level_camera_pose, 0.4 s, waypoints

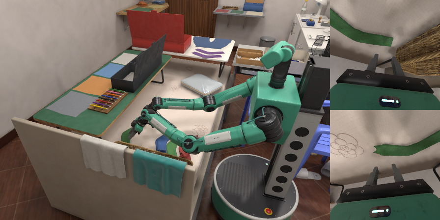R -163 1043 1404, -54 79 29, -48 -1 -88, 40. L -234 1044 1205, -60 80 -4, 7 0 -100, 40. Base. Camera 1150, 0 57 82, 100 0 0
R459761601446579529452499412040 L442761551440580496507500400040 B500500500

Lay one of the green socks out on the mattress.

R458777601447579529452499412040 L440777552
